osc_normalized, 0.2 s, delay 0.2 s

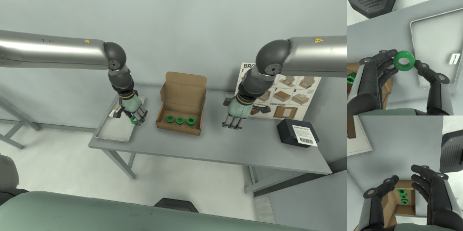R 503 -194 156, 14 -2 -99, -98 12 -14, 27, tips 0 -23 145, 23 22 146, 0 21 146, -23 21 147. L 496 238 114, 0 1 -100, 31 95 1, 43, tips 0 29 144, 23 -25 146, 0 -33 147, -23 -22 145. Base. Camera 130 9 619, 62 7 -78, 12 -99 0

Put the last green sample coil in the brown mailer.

[0.001, -0.002, -0.001, 0.000, 0.000, 0.000, 0.57, 0.000, 0.000, 0.000, 0.000, 0.000, 0.000, 0.000, 0.000, 0.000, 0.000, 0.000, 0.000, 0.071, -0.253, 0.010, -0.010, 0.001, -0.387, 0.54, 0.000, 0.000, 0.000, 0.000, 0.000, 0.000, 0.000, 0.000, 0.000, 0.000, 0.000, 0.000, 0.000, 0.000, 0.000]
